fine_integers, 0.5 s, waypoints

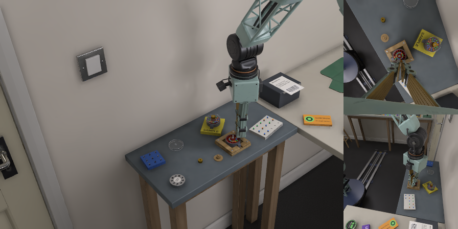R 881 -172 53, 0 0 -100, 82 -57 0, 3. Camera 70 636 990, 67 -43 -60, -58 -81 -7
88107,-17222,5327,-27791,-14644,-52,337

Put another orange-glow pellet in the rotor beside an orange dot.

88138,-17285,5140,-27807,-14634,-62,0
